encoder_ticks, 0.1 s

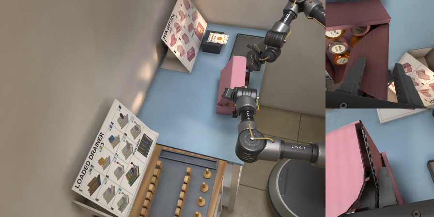R joints 99 46 -116 125 -49 -54 -25, 591 -270 979, 79 3 -61, 0 -100 -5, 2. L joints 94 15 -94 99 -53 -18 75, 592 -44 1010, 41 -49 -77, 89 4 45, 42. Torso joints 737. Base. Camera 440 916 2382, 27 -49 -83, -94 -30 -13
3180,2575,733,3468,1494,1431,1768,2,3121,2216,975,3175,1449,1839,2900,42,737,0,0,2048

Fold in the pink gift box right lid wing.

3076,2642,746,3491,1766,1325,1477,0,3124,2212,942,3217,1476,1777,2868,42,738,0,0,2048
